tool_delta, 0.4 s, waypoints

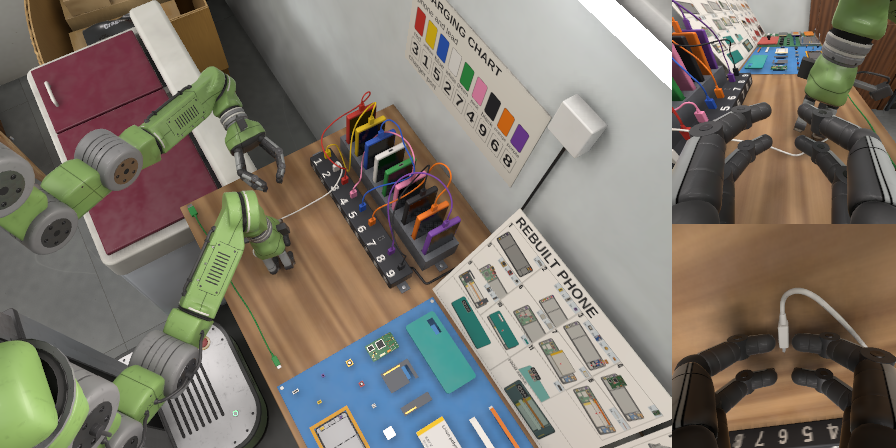R -144 1169 462, 22 97 5, -24 0 97, 13, tips 18 -14 131, 18 15 131, -18 14 131, -18 -14 131. L -165 1055 592, 51 28 -81, -85 5 -52, 24, tips 19 20 146, 18 -20 146, -18 -19 147, -18 20 147. Base. Camera 1172, -1 91 42, 100 2 0

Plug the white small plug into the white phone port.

R500500500500500500488t500504500i500493500m500491500r500508500 L518491504495497544501t500500500i500499500m500501500r500500500 B500500500
